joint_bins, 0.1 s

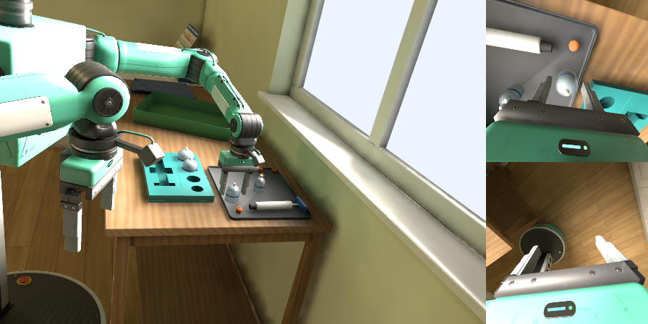R joints 133 79 -116 124 -75 99 -135, 422 -396 242, 0 0 -100, 0 -100 0, 110. L joints 88 38 -100 97 88 -79 -5, 604 178 39, -1 0 -100, -90 -44 1, 59. Torso joints 572. Base. Camera 652 -928 633, -3 91 -41, 98 11 18

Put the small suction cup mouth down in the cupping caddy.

128 128 128 128 128 128 128 255 128 128 128 128 128 128 128 136 128 128 128 128
